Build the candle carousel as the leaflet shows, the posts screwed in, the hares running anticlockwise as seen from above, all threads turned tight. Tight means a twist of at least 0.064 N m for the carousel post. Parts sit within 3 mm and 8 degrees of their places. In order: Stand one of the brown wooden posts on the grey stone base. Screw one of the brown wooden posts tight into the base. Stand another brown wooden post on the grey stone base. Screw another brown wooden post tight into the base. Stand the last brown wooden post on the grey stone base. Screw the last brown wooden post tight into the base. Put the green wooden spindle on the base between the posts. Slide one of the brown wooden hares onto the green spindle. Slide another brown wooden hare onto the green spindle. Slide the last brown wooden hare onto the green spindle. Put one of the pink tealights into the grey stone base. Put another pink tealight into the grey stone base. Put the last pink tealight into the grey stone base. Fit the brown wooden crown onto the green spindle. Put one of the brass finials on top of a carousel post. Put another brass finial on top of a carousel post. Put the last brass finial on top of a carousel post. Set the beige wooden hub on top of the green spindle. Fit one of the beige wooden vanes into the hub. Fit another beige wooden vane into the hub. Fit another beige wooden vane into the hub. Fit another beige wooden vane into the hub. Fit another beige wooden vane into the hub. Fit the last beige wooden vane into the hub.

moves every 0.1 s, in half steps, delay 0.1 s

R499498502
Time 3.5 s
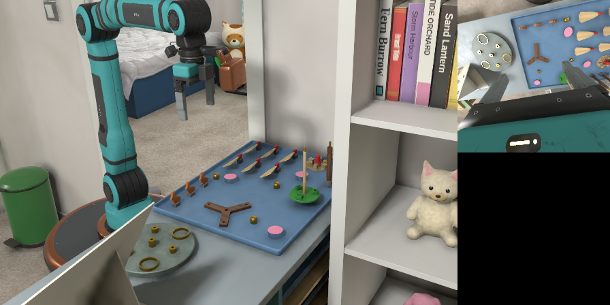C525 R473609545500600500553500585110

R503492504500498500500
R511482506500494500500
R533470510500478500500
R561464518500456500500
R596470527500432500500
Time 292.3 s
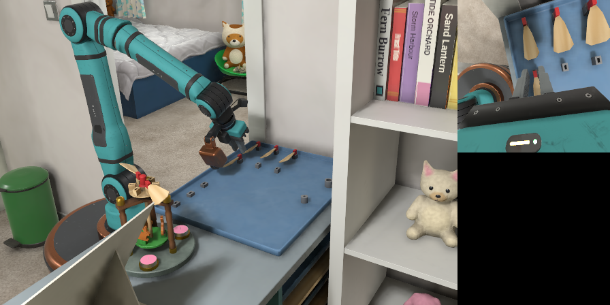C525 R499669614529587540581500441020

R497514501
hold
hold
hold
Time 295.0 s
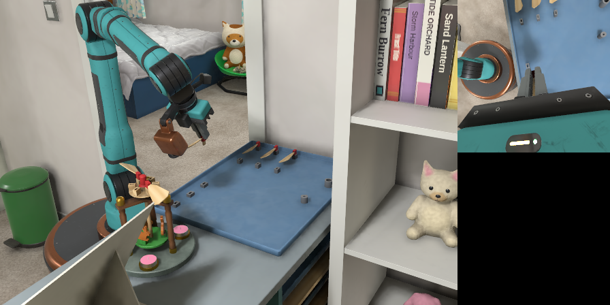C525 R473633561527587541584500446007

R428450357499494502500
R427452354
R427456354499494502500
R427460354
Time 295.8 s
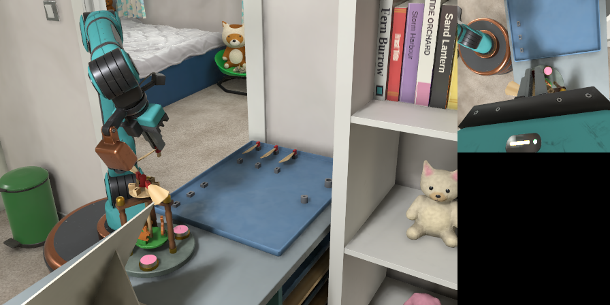C525 R450618513524588541587500450007

R451528403
R469536439499498502500
R483534468
R492520489
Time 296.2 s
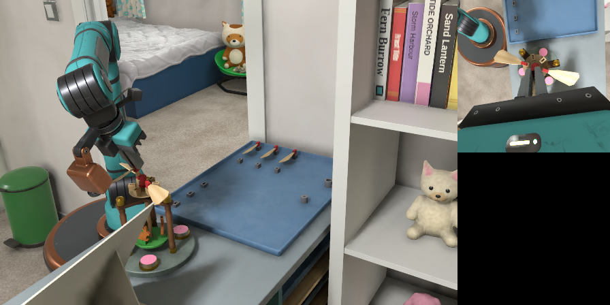C525 R441621495523588542587500452007

hold
hold
hold
hold
R501498503
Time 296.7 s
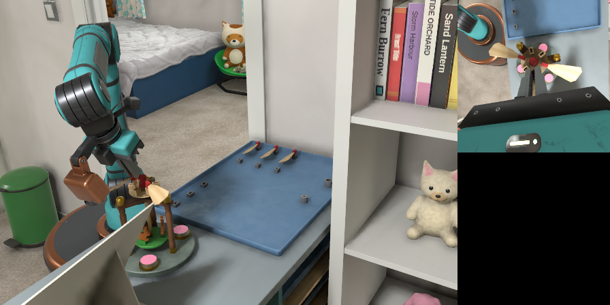C525 R440624493522588541588500452007

hold
R502498505
hold
hold
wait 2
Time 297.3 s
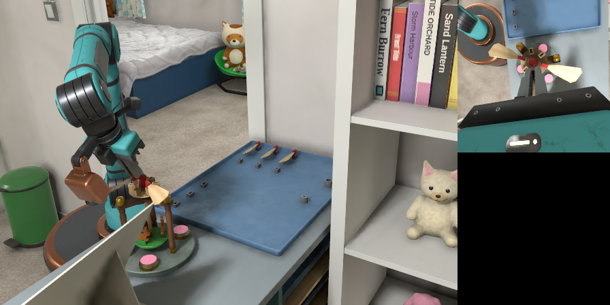C525 R440625493522588541588500452007

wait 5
R499500502501500498500
R499504502502500496500
R499508502505500496500
R497512501505500496500
R497514501
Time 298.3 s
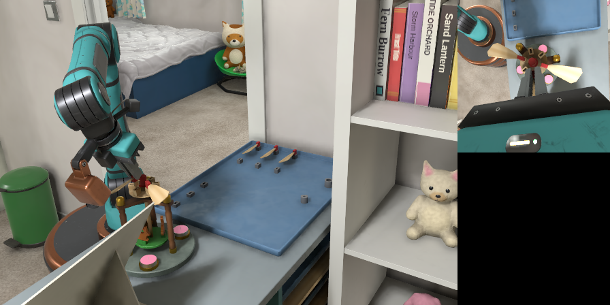C525 R440626493524587543588500452007

R499516502
R498512504
R500508504
hold
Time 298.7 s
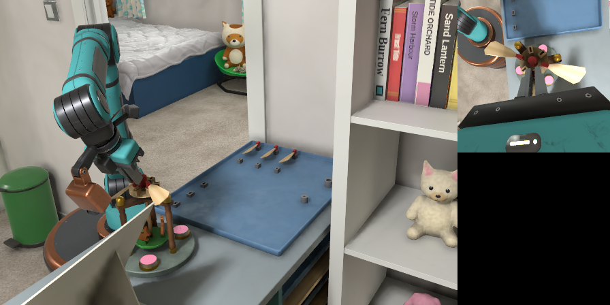C525 R440628493525587544588499452007

hold
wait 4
R496496503
hold
hold
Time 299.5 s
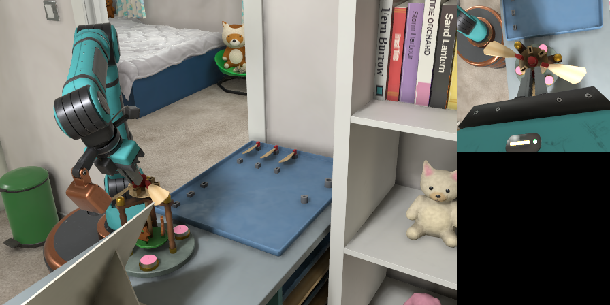C525 R440629493525587544588499452007

hold
hold
R501504503
R501510503
hold
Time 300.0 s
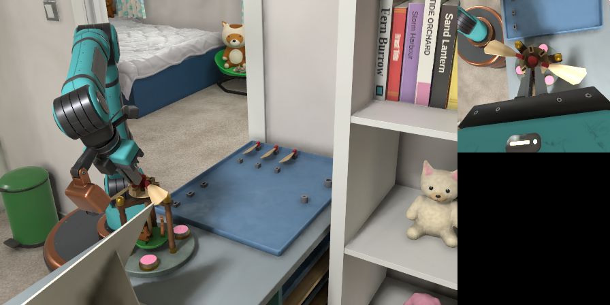C525 R440629493525587544588499452007

R499504502500500500510
R499498502500500500506
hold
hold
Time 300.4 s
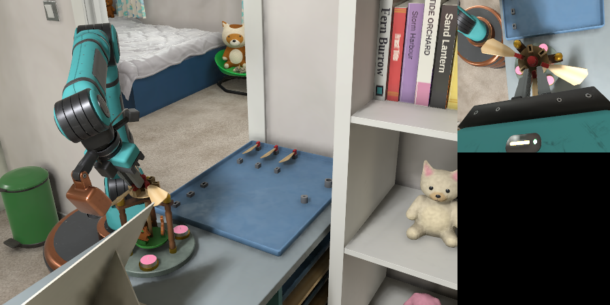C525 R440630493525586544588499452014

R500496504
R502488505
R503478511
R517462529500502500500
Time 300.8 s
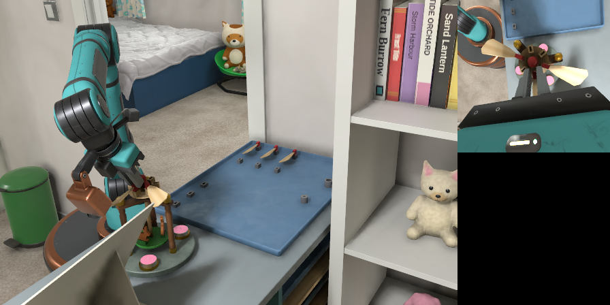C525 R440630493525586544588499452013

R533450553
R556450588
R574460613500502500500
R586476630500504500500
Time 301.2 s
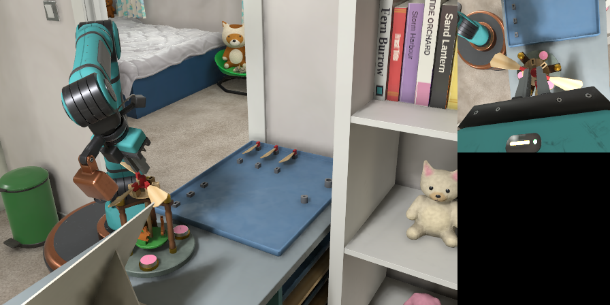C525 R444624500525586544587500451013

R590488639
R593500643500504500500
R595506644500504500500
R595512642
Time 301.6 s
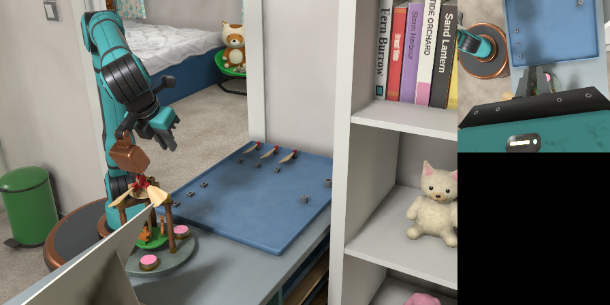C525 R459621522525587543586500450013

R595514642498504499532
R593518643
R593522643500504500500
R593524643501504498500
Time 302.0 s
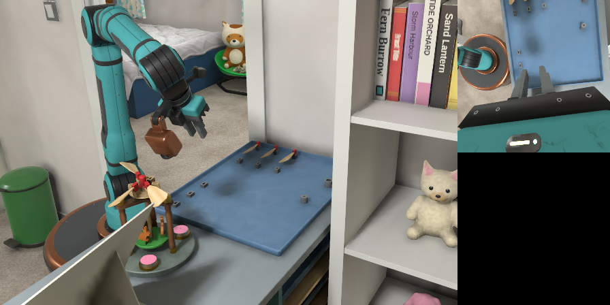C525 R475624545526587542585500448034

R594528641501504498500
R594530641501504498500
R594532641
R593536638500504500500
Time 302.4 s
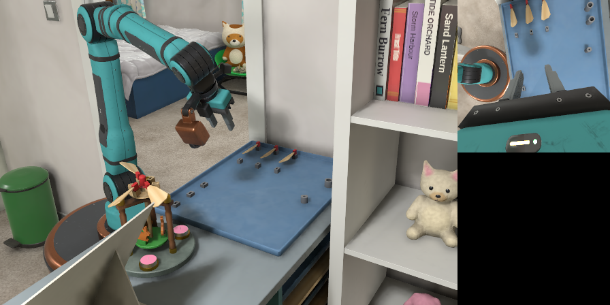C525 R490629568527587542584500446045

R593540638498504499500
R591544637
R591548637501504498500
R588554634501504498500
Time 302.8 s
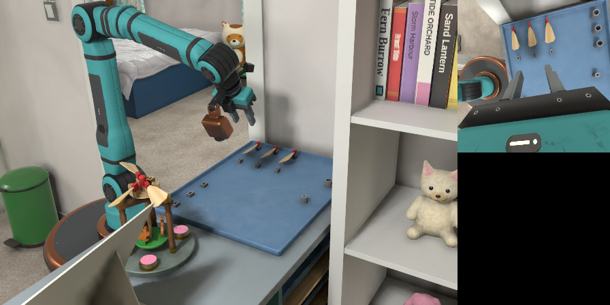C525 R506635591527587541583500445045

R588562631501504498500
R584574625500504500500
R579584617500504500500
R567594598501504498500
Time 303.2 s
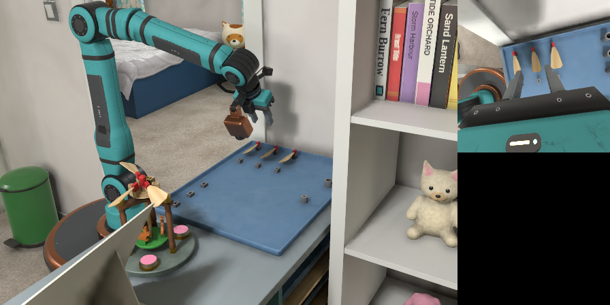C525 R520646613528587540582500443045

R549596575
R530580547501502498500
R516558526
R506532510
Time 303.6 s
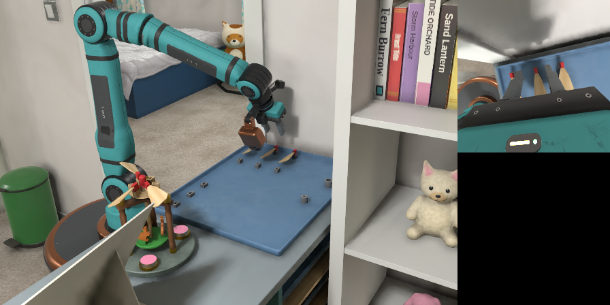C525 R529659626528587540581500442045

hold
hold
hold
hold
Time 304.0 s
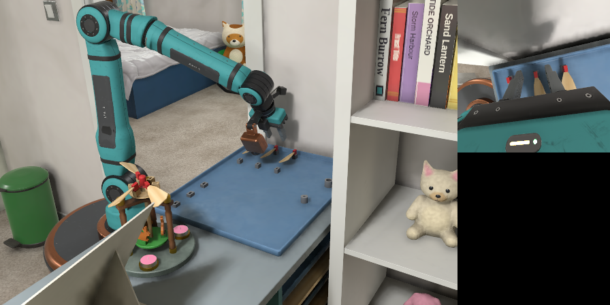C525 R531665628529587540581500442045

hold
hold
R496498498
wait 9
R498506499500500500475
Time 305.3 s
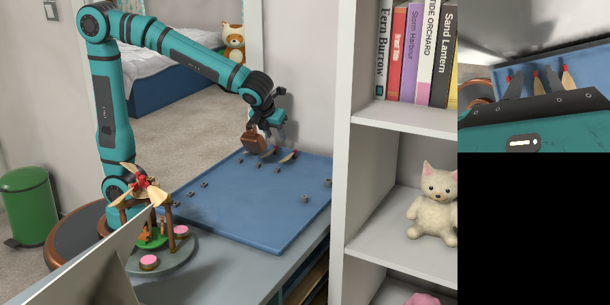C525 R530665628529587540581500442045

R498516499
R498530499
R497538501
R497534501
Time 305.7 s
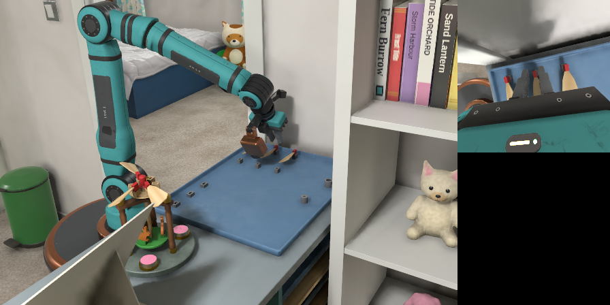C525 R530668627529587540581500442020

R497526501
hold
hold
hold
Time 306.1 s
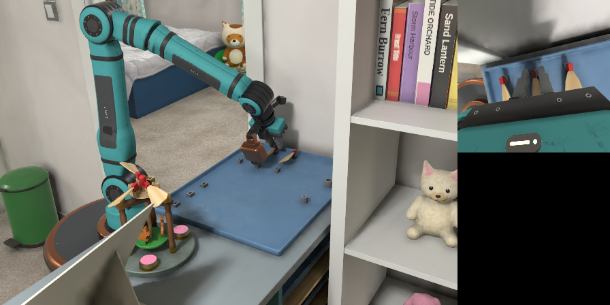C525 R530673627529587540581500442020

R498498499500502500480
hold
hold
hold
